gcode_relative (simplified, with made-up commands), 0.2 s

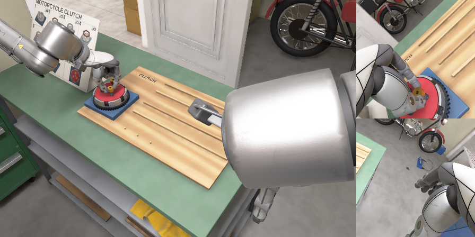R 535 -318 304, 0 0 -100, 100 0 0, 104, tips 9 -10 133, 25 112 135, 7 113 135, -11 113 131. L 570 300 95, -2 1 -100, -100 -5 1, 5, tips 16 -35 134, 18 -64 135, 7 -48 68, -11 -45 60. Camera 283 -391 659, 45 55 -71, 76 -65 -2

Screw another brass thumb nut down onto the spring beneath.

T1 G91 G1 X0.0 Y0.1 Z0.0
T2 G91 G1 X-0.3 Y-0.3 Z-0.3 A-0.2 B-0.2 C-20.7 S0.0
T2 M100 (thumb) 0.0 -0.9 -1.0
T2 M100 (ring) -1.0 -1.4 -0.1
